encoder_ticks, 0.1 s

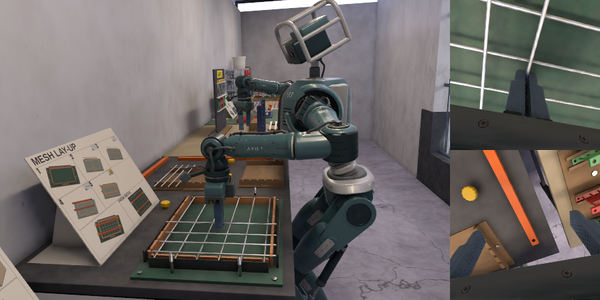R joints 109 82 -93 126 -78 102 -123, 329 -339 160, -1 -1 -100, -19 -98 1, 110. L joints 121 101 -124 108 84 -88 9, 317 509 34, 0 0 -100, 0 -100 0, 3. Torso joints 316. Base. Camera 146 1391 436, 16 -96 -22, -99 -15 -5
3289,2979,993,3483,1159,3207,643,110,3419,3198,640,3280,3001,1043,2146,3,316,0,0,2048

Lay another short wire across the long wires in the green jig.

3289,2978,993,3482,1159,3207,643,110,3411,3196,631,3277,2998,1061,2146,0,316,0,0,2048
